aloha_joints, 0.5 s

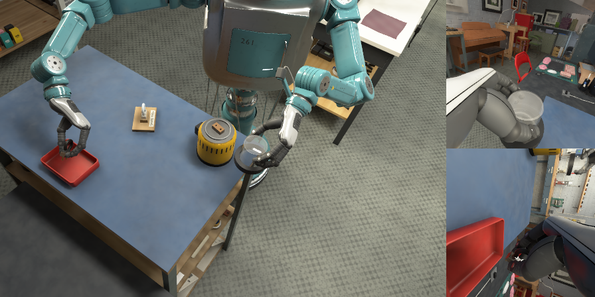R joints 77 76 -73 70 130 -42 -119, 599 -528 86, 71 -24 -66, 28 96 -4, 8, tips 16 34 124, 22 57 125, 4 57 125. L joints 71 13 -48 93 34 -69 89, 625 -41 196, 18 -75 -64, -97 -23 -1, 53, tips 15 -13 124, 21 -80 125, 4 -82 125. Torso joints 288. Base. Camera 1117 -178 851, -60 7 -80, -2 99 10
[1.245, 0.227, -0.836, 1.618, 0.595, -1.206, 1.549, 0.55, 0.015, -0.013, 0.124, 0.021, -0.080, 0.125, 0.004, -0.082, 0.125, 1.344, 1.322, -1.281, 1.227, 2.270, -0.732, -2.085, 0.08, 0.016, 0.034, 0.124, 0.022, 0.057, 0.125, 0.004, 0.057, 0.125, 0.288, 0.000, 0.000, 0.000]

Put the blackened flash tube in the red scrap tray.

[1.246, 0.227, -0.836, 1.619, 0.595, -1.207, 1.549, 0.40, 0.016, -0.035, 0.121, 0.020, -0.067, 0.123, 0.004, -0.073, 0.123, 1.113, 1.308, -1.206, 1.213, 2.489, -0.503, -2.311, 0.00, 0.018, 0.058, 0.114, 0.020, 0.042, 0.118, 0.005, 0.049, 0.121, 0.288, 0.000, 0.000, 0.000]
